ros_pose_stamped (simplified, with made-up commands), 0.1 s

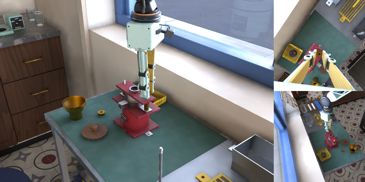R 590 -654 190, 0 0 -100, -85 -53 0, 27. Base. Camera 67 -1357 677, 49 72 -49, 82 -57 -2
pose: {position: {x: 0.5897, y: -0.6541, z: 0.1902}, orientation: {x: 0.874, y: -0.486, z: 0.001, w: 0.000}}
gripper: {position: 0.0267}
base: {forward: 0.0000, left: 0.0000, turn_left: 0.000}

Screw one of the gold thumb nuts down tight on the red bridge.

pose: {position: {x: 0.5896, y: -0.6540, z: 0.1825}, orientation: {x: 0.874, y: -0.486, z: 0.001, w: 0.000}}
gripper: {position: 0.0004}
base: {forward: 0.0001, left: 0.0000, turn_left: 0.000}
